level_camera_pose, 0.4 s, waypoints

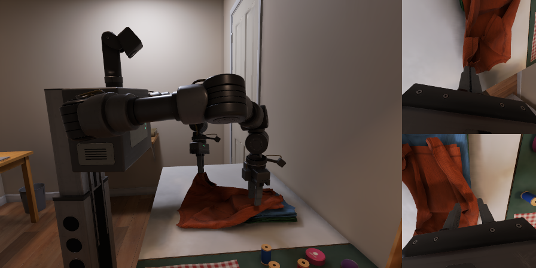R 180 367 727, -1 100 6, 22 6 -97, 39. L -8 339 948, 3 94 -34, -44 -29 -85, 2. Base. Camera 468, 0 18 98, 100 2 0
R545592432499600506522506403039 L498585487503594466456471415002 B500500500

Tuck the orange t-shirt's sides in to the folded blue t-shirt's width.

R545593433499600505525505403039 L498585487503594466456471415000
